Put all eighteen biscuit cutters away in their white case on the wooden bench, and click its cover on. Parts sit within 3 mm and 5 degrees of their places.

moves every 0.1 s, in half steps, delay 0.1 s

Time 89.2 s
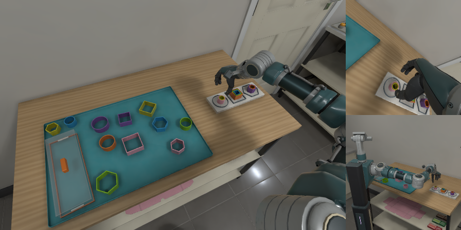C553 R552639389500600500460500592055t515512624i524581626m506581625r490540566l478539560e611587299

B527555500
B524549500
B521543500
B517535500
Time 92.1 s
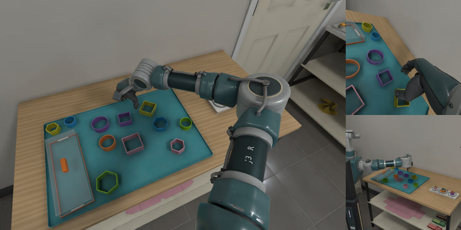C553 R451639366500600500419500559055t515512624i524581626m506581625r490540566l478539560e542570316

R386496482502474501500
R386498482502474501500
R384498481502476501500e393494516
R386498482500476500500
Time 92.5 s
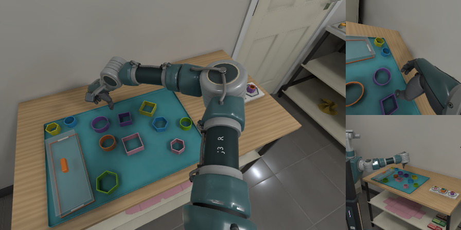C553 R429639363500600500411500545055t515512624i524581626m506581625r490540566l478539560e521569320

R385496484502476501500
R388512483502476501500
R394524483501478503500
R416538486499482502500
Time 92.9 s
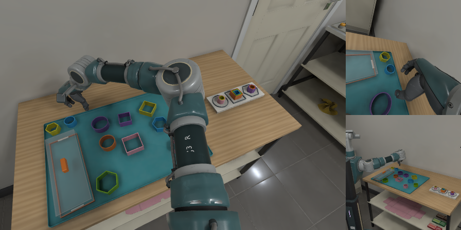C553 R405640360500600500404500529055t515512624i524581626m506581625r490540566l478539560e498574320

R443544489500488500500
R469542492502494501500
R487534495
R499522497
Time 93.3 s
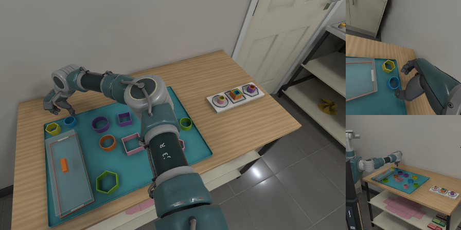C553 R393650358500600500402500521055t515512624i524581626m506581625r490540566l478539560e488581317

R501512496
R501504496500498500500
hold
hold
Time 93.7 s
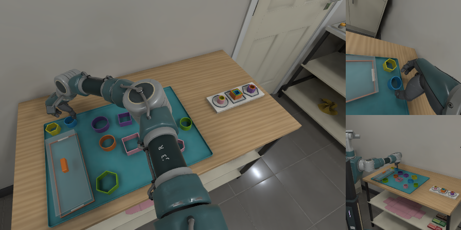C553 R394652358500600500402500520055t515512624i524581626m506581625r490540566l478539560e488583317

hold
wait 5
R504502495
R504512493e499502497
R503530492
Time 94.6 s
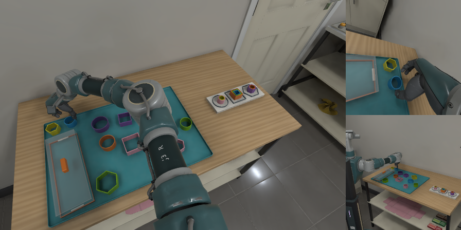C553 R394654358500600500402500520055t515512624i524581626m506581625r490540566l478539560e488583317

R500542494
R500536494
R501518496
hold
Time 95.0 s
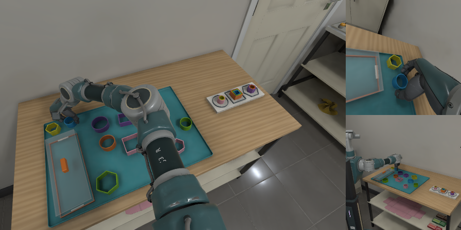C553 R394660358500600500402500520055t515512624i524581626m506581625r490540566l478539560e486586316

hold
hold
Rt500505500i500495500m500495501
hold
Rt500505500i500495500m500495500
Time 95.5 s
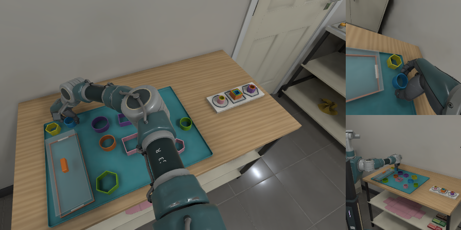C553 R394660358500600500402500520048t515515625i524578626m506578626r490540566l478539560e486586316

Rt500504500i500494500m500494500
Rt500504500i500494500m500494500
Rt500504500i500494500m500495500
Rt500501500i500498500m500499500
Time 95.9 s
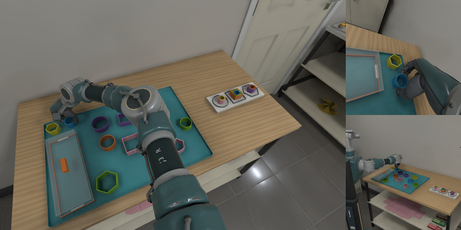C553 R394660358500600500402500520039t515517625i524572626m506572626r490540566l478539560e486586316

Rt501506499i500497499m500498499r500500499l501500499
Rt501511498i499496498m500496498r500500497l501500497
Rt501513498i499494499m500495498
R501490496i499494499r500500497l501500497
R501474496t501512498i500493499m500494499r500500497l500500498
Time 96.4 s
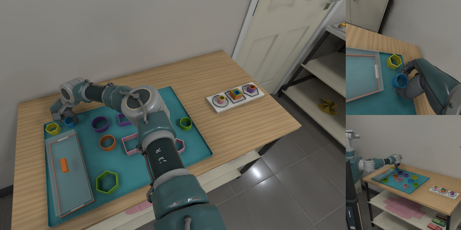C553 R394660358500600500402500520038t515519624i524572626m507572625r490540563l479539557e487586316

R511454498502502501500r500500497l500500498
R525438500500504500500r500500497l500500498
R551432505500508500500e556450517
R576436511500512500500i499493499r500501497l500501498
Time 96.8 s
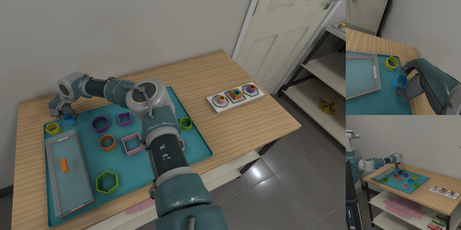C553 R397651359500600500403500522038t515519624i524572625m507572626r490540560l479540554e495578319

R598448517500516500500
R608466518498518499500
R612480517498518499500r499501499l500501498
R614492518500518500500
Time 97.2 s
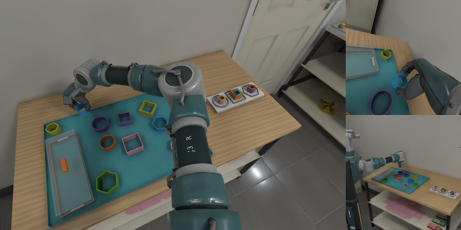C553 R418641363499600500406499534038t515519624i524572626m507571626r490541557l479541552e516571321

R614496520500518500500e592496489
R614498520501518498500r500501499e588496484
R614498520499518497500e585506480
R614500518498518499500e585508474
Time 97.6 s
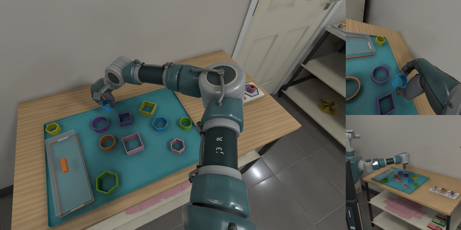C553 R442640368500600501411499546038t515519624i524572626m507571626r490542556l478541551e537571318

R614500518500518500500
R614498520500518500500
R614498520500518500500
R614500520501518498500
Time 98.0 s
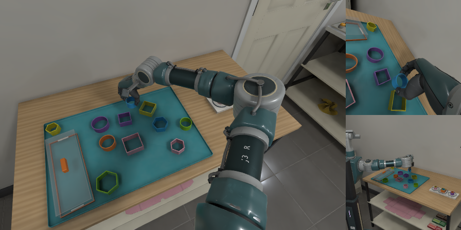C553 R467641373499600500418499558038t515519624i524572626m507571626r490542556l478541551e554574310

R614498520501518498500
R614500518498518499500
R614500518498518499500
R616500521500518500500
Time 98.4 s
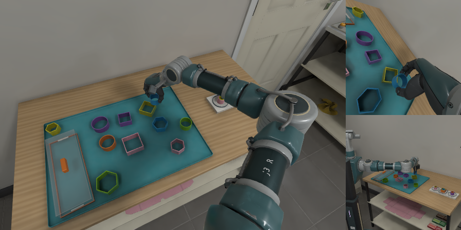C553 R491641378500600500427500568038t515519624i524572626m507571626r490542556l478541551e567578302

R614498520500518500500
R614498520501518498500
R612498519501518498500e527518471
R614500520500518500500
